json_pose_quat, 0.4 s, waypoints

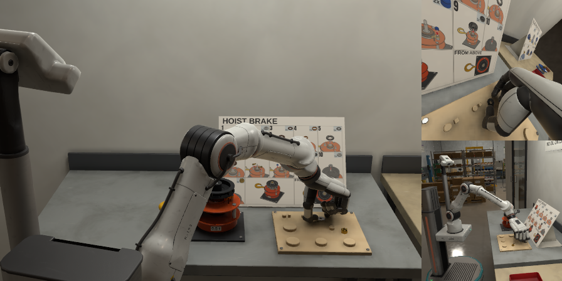R 738 -309 831, 0 0 -100, 71 -70 0, 14, tips 24 41 154, 25 92 157, 9 61 105, -14 57 94, -31 55 85. Base. Camera -734 -374 1648, 90 26 -36, 27 -96 0
{"arm": {"position": [0.738, -0.309, 0.831], "rotation": [0.001, 0.922, 0.388, 0.000], "gripper": 0.014, "thumb": [0.024, 0.041, 0.154], "index": [0.025, 0.092, 0.157], "middle": [0.009, 0.061, 0.105], "ring": [-0.014, 0.057, 0.094], "little": [-0.031, 0.055, 0.085]}, "base": [0.000, 0.000, 0.000]}

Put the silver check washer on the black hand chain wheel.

{"arm": {"position": [0.739, -0.308, 0.831], "rotation": [0.000, 0.920, 0.392, 0.004], "gripper": 0.007, "thumb": [0.024, 0.046, 0.154], "index": [0.025, 0.086, 0.157], "middle": [0.009, 0.062, 0.106], "little": [-0.030, 0.055, 0.085]}, "base": [0.001, 0.000, 0.000]}
